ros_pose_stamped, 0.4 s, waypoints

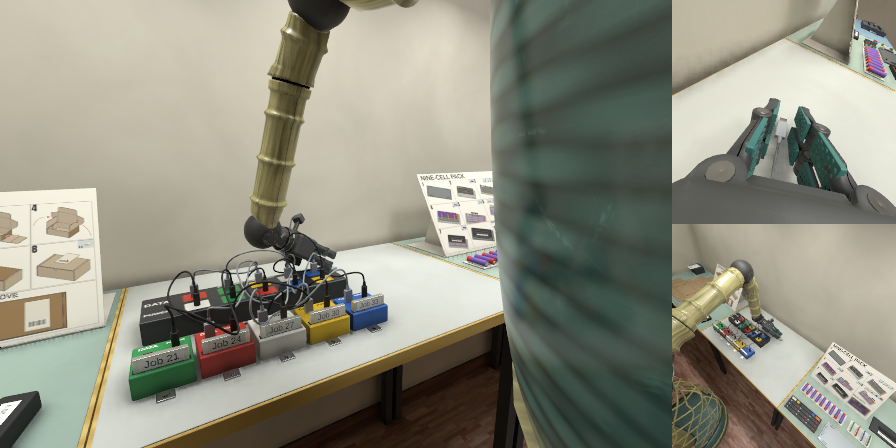R 752 -455 825, -3 -87 -50, -100 4 0, 23. Base. Camera 153 178 1096, 65 -74 -20, -75 -66 -2
pose: {position: {x: 0.7516, y: -0.4547, z: 0.8246}, orientation: {x: 0.598, y: -0.625, z: 0.348, w: 0.361}}
gripper: {position: 0.0229}
base: {forward: 0.0000, left: 0.0000, turn_left: 0.000}

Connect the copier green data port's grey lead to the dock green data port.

pose: {position: {x: 0.7486, y: -0.4587, z: 0.8211}, orientation: {x: 0.599, y: -0.625, z: 0.348, w: 0.360}}
